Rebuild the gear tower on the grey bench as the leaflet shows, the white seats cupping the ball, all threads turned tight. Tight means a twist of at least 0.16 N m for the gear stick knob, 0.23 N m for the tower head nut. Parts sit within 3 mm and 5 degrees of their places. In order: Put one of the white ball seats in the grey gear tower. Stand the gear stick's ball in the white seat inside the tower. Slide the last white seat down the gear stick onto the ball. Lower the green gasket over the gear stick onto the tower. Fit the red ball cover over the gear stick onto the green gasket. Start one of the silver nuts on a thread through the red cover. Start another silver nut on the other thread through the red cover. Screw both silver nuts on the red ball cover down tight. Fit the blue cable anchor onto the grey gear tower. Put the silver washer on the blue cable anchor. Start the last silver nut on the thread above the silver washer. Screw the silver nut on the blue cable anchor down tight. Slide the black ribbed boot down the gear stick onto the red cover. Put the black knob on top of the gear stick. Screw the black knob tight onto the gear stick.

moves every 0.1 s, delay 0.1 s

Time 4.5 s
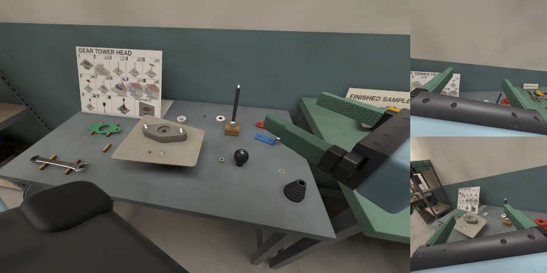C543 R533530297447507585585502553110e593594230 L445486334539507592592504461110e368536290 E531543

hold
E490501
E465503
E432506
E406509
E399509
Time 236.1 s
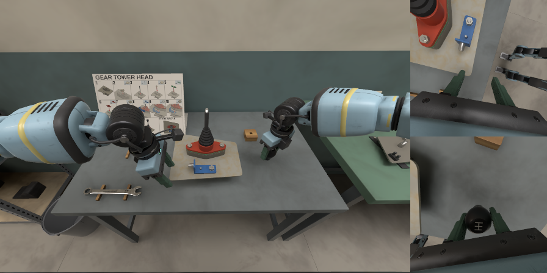C546 R563623345501600500586499551049e606536290 L473609311526597502506500400060e387547283 E500546

R466457499500502500500
R466456499
R466456498500501500500e480477505
R466456498500501500500e478477504
R466456499500502500500e478477502
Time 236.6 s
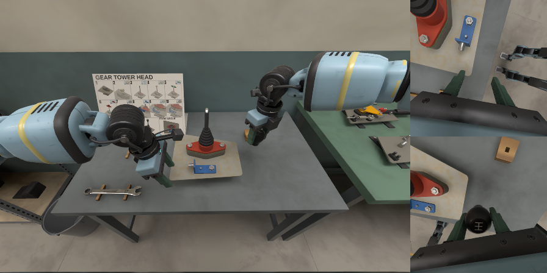C546 R546602344500600500588500548049e598524292 L473609311526597502506500400060e387547283 E500546

R467457498e475479503
R467456499500502500500e475479501
R467457498e474480500
R466457498500501500500
R466462498500501500500
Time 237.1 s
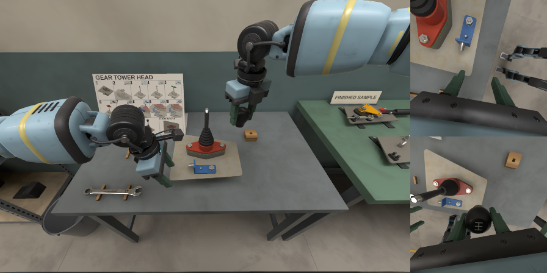C546 R526576343500600500589500545049e585513293 L473609311526597502506500400060e387548283 E500546

R467470499
R466482499500501501500
R467493499
R475500498
R484501499500500500500
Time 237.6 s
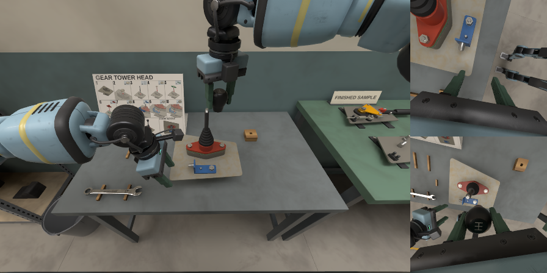C546 R510563342500600500590500544049e569509293 L473609311526597502506500400060e387548283 E500546

R493501500
hold
hold
hold
hold
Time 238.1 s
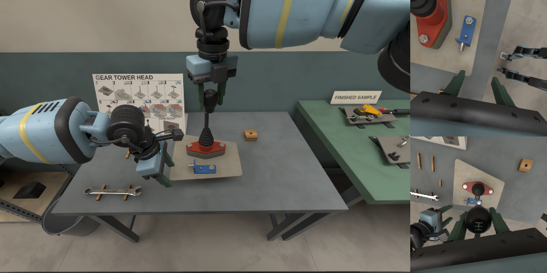C546 R504564342500600500590500544049e565509294 L473609311526597502506500400060e387548283 E500546

R500500501
R499501503
R499501505
R498501506
R498501505
R498501505
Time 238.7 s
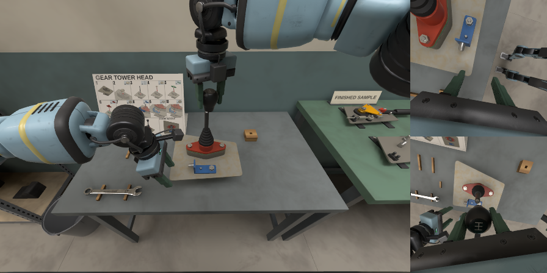C546 R503564343500600500590500544049e564510294 L473609311526597502506500400060e387548283 E500546

R499501505
R499501505
R498501505
R498500505
R498501504500500499500
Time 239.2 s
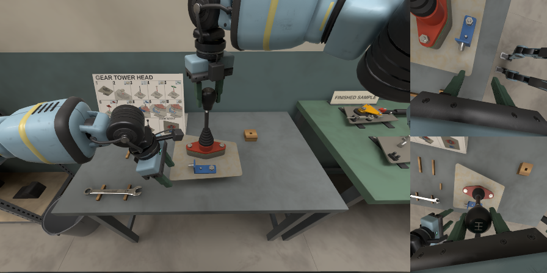C546 R502565346500600500590500544049e561512295 L473609311526597502506500400060e387548283 E500546

R499502504
R499504503
R500505502
R500505500
R500505500
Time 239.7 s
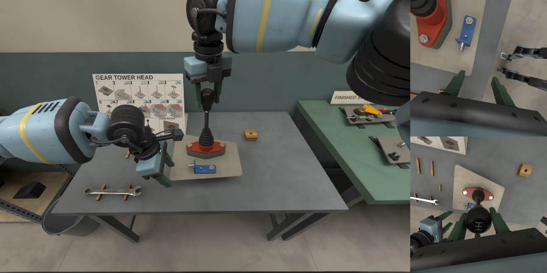C546 R502567348501600500590499544049e559513295 L473609311526597502506500400060e387548283 E500546

R500505500
R500505500
R500504500
hold
hold
R500504501499524500500
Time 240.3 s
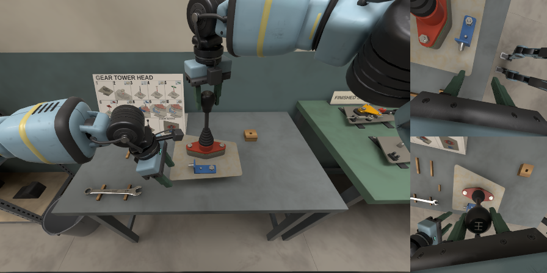C546 R502568348501600500590499544049e559514296 L473609312526597502506500400060e387548283 E500546

R500504501499549500500
R500504501499558500500e496492497
R500504501499555500500
R500504501499536500500
R499505501500511500510
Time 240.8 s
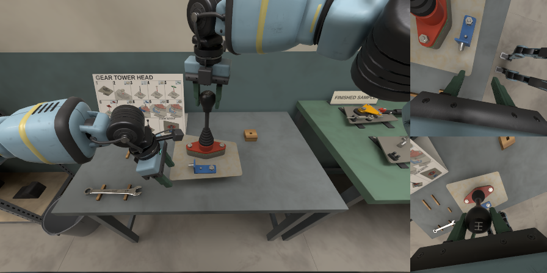C546 R502568348501600500596499470049e558511294 L473609311526597502506500400060e387548283 E500546

R499505501500483501509
R500503500500462501500
R501499500501453501500
R500499500501452501500
R500500500500452501500
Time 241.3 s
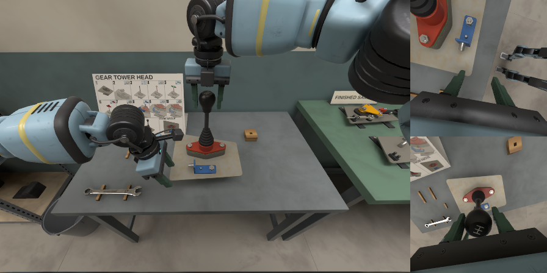C546 R502569348501600500600499495059e558513295 L473609311526597502506500400060e387547283 E500546

R500500500500452501500
R500500500501451501500
R500500500501451501500e501503502
R500500500501452501500
R500500500500452500500
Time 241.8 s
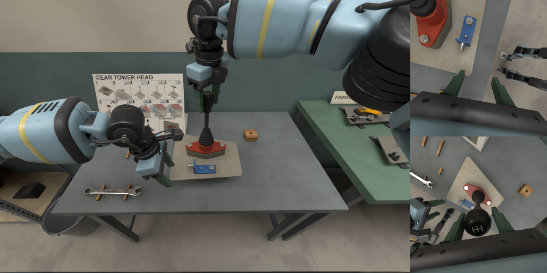C546 R502569348500600500559500581058e560516296 L473609311526597502506500400060e387548283 E500546

R500501500500452500500
R500501500501451501500
R500500500501451501500
R501500500500452500500
R500500500500452500500e499502500
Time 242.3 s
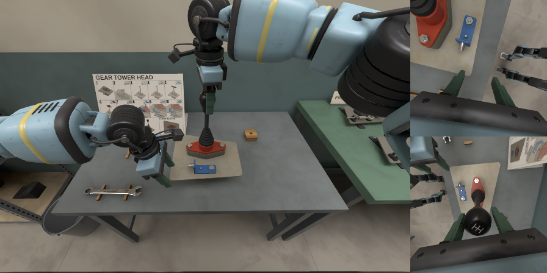C546 R502569348500600500483500598058e561519297 L473609311526597502506500400060e388548283 E500546

R500500500501452501500
R500500500501451501500
R500499500500455501500
R500500500500472500500
R500501500500493500487
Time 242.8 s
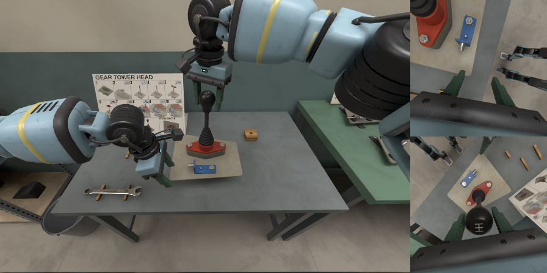C546 R502569348500600500409500542058e561521298 L473609311526597502506500400060e387547283 E500546

R500501500500518500500
R500500500499538499500
R500500500499547499500
R500500500500548499500e499493498
R500500500500548500500
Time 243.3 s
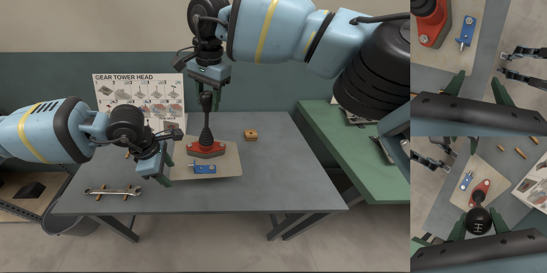C546 R502569348501600499430501572049e560520298 L473609311526597502506500400060e387547283 E500546

R500500501500549500500
R499500501500549500500
R499500501500548499500
R500500501501549499500
R500500501501549499500e500492497
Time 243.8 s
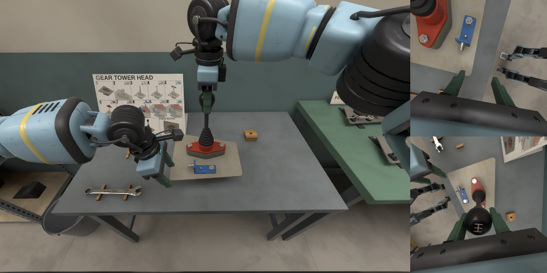C546 R502569348500600499503501600049e560518297 L473609312526597502506500400060e387548283 E500546

R500500502501549499500
R500500502500548499500
R501500501500548499500
R501500501500548499500
R501500501500549498500
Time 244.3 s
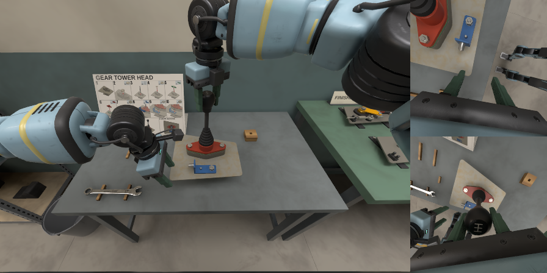C546 R502569348500600499580501560049e559516296 L473609312526597502506500400060e388548283 E500546

R500501501500549498500e496491495
R500501500500548498500
R500501500499545499500
R501501500499529499500
hold
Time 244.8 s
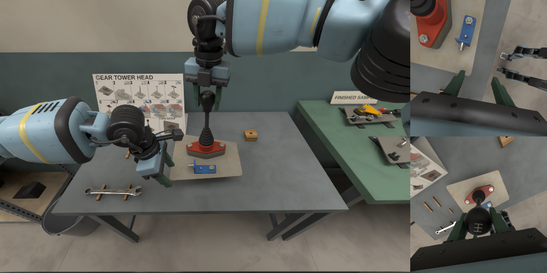C546 R502569348500600500595500468049e558512295 L473609311526597502506500400060e388548283 E500546

hold
R500500500500500500500
hold
R500500500500497500510
R500500500500480500509
R500500500500462500500
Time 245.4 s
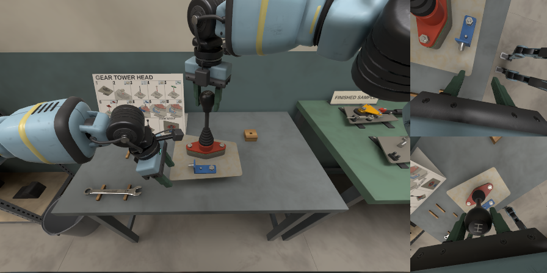C546 R502569348500600500592500460057e558512294 L473609311526597502506500400060e387548283 E500546

R500500501501453501500
R501501500501452501500
R501500500501452501500
R500500500501452500500
R499500500500451500500e499503500
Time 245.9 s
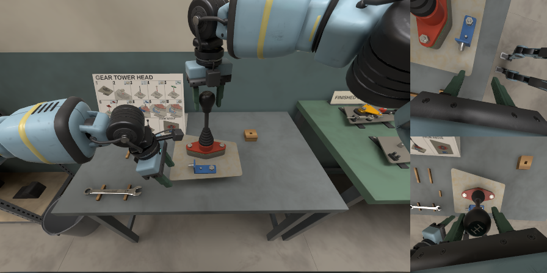C546 R502569348500600500595500530058e560515296 L473609311526597502506500400060e387548283 E500546

R499500500500452500500
R500500500501452501500
R500500500501452501500
R501500500500451501500
R500500500500452500500
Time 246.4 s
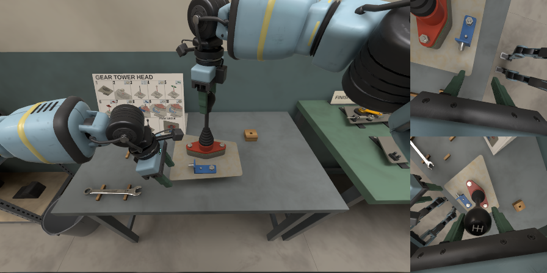C546 R502569348500600500536500593058e560517297 L473609311526597502506500400060e388547283 E500546

R500500501501452501500
R500500500501452501500
R501501500500452500500
R500500500500451500500e499502500
R499500500500451501500 L500500500
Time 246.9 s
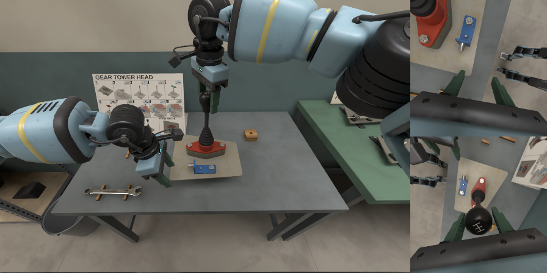C546 R502569348500600500450500586058e561520298 L473609311526597502506500400060e387547283 E500546

R500500500501455501500
R501502500500472500500
R500499500500493500486
R499499500500518500500
R500500500500538499500
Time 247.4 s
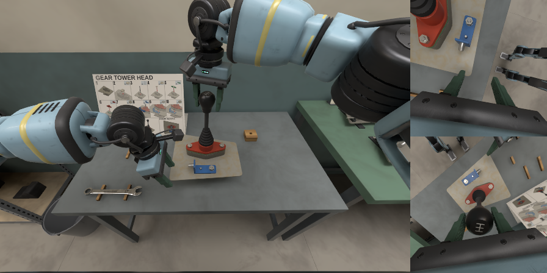C546 R502570348500600500406500534055e561522298 L473609312526597502506500400060e387548283 E500546

R500500500500547499500
R500500500500549500500
R500500501500549500500e500492497
R499500501500548500500
R499499501500548500500
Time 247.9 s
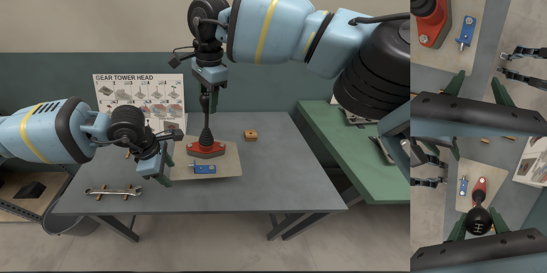C546 R502570348501600499460501592049e560520298 L473609312526597502506500400060e387548283 E500546

R500499501501549500500
R500499501501549499500
R500499501501548499500
R500499501501548499500
R501499501501549499500
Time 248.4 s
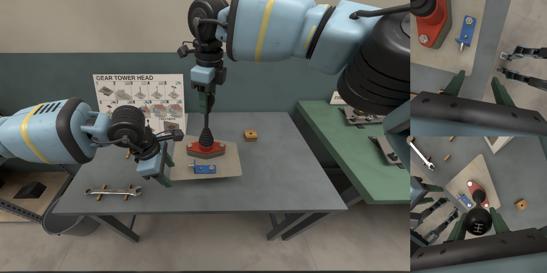C546 R502570348500600498538501592049e560518297 L473610312526597502506500400060e388548283 E500546

R501499501500549498500
R501499501500548498500e496491496
R500499501500548498500
R500499501500548498500
R500499500500548498500
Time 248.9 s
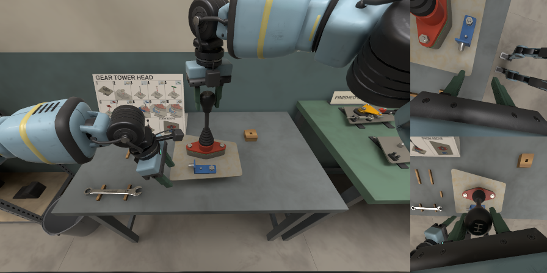C546 R502569348499600499598501519049e559514296 L473609311526597502506500400060e388548283 E500546

R501499500500546499500
R501499500500529499500
R501499500500508500510
R500499500500482500500
R500500500500462500500
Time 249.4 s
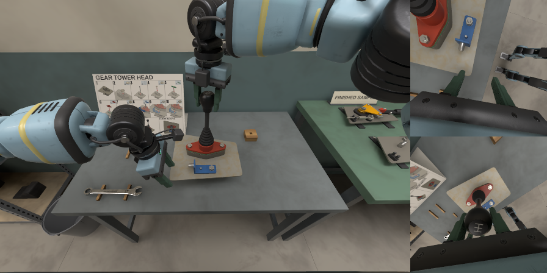C546 R502569348500600500592500460054e558512295 L473609311526597502506500400060e388548283 E500546

R500501500500453500500
R500501500500451500500e502505501
R500500500501451501500
R500500500501451501500
R500501500501452501500
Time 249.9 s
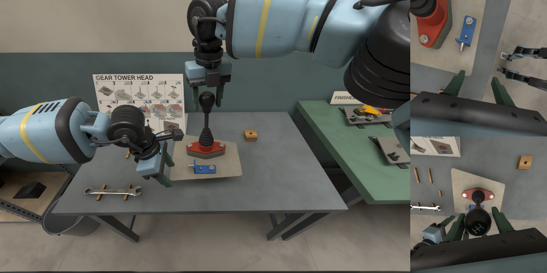C546 R502569348501600500595500530059e559515296 L473609312526597502506500400060e388548283 E500546

R500500500500452500500
R500500500500452500500
R500500500501452501500
R500500500501452501500e503502500
R500500500500451501500
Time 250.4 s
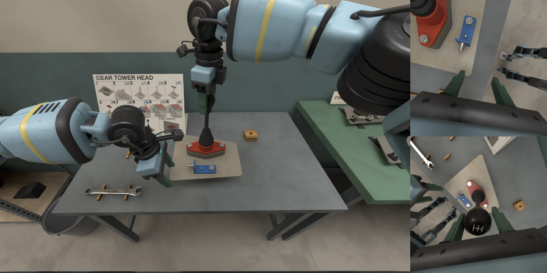C546 R502570348500600500527500596059e560519297 L473609312526597502506500400060e388548283 E500546

R500500500500451500500
R500499500501452500500
R501501500501452501500
R500500500500451501500
R500500500500452500500
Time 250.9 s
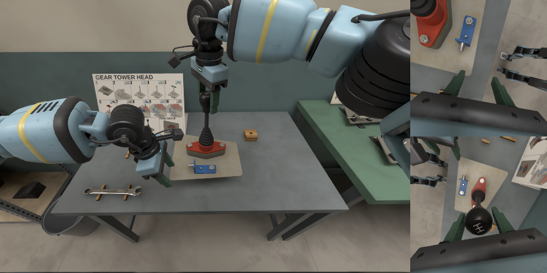C546 R502569348500600500442500581059e561520298 L473609311526597502506500400060e388547283 E500546

R499500500501455500500e499502501
R500500500500471501500
hold
R501501500500499500500
R500500500
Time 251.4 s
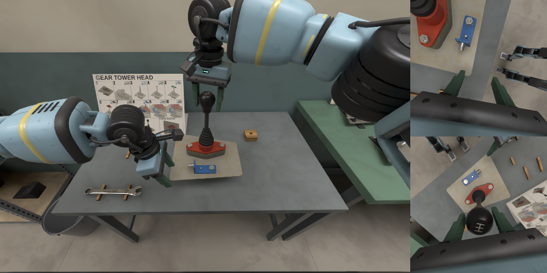C546 R502569348500600499406500533059e561522298 L473609311526597502506500400060e388548283 E500546

hold
R499500500500503500486
R500500500500520500500
R500500500499538499500
R500500500499546499500
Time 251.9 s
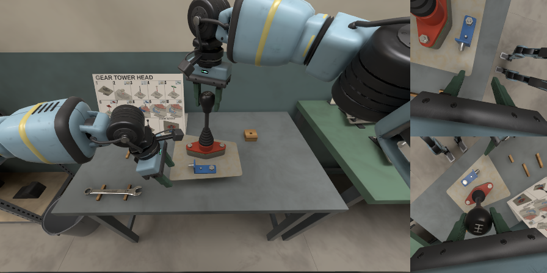C546 R502569348500600500407500538050e561522298 L473609311526597502506500400060e388548283 E500546

R500500500500546499500e500493497
R501500500500536500500
R500500500500524500500
R500500501500517500500
R500500501500516500500
